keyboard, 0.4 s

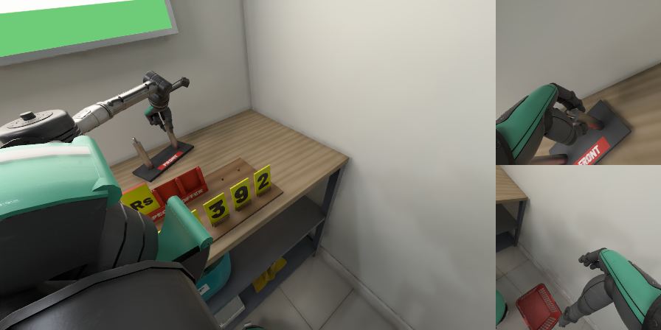R 339 92 -174, 0 100 -1, 61 0 79, 96, tips 15 -12 123, 21 106 124, 4 106 125, -13 107 122, -28 104 102. L -357 364 682, 0 100 0, 74 0 -68, 16, tips 16 -32 123, 24 -63 125, 5 -63 125, -10 -40 59, -21 -41 53. Base. Head 48 36. Camera 479, -6 65 76, 100 10 0

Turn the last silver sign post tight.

L> a1 e42 j1 x15 middle 1 -1 1 ring 0 -1 -1 little -1 -1 -2
